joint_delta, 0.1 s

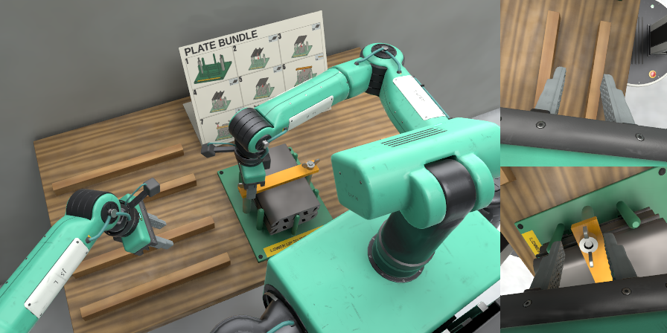R joints 81 21 -85 117 -96 94 26, 434 -3 148, -1 1 -100, 94 -35 -1, 46. L joints 99 73 -104 130 -69 64 -50, 411 232 181, -9 -49 -87, -98 17 0, 41. Torso joints 625. Base. Camera -45 335 1100, 45 -32 -83, -54 -84 3

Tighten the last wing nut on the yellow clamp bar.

R499522498545502502481500 L501500500501500500501500 B500500500
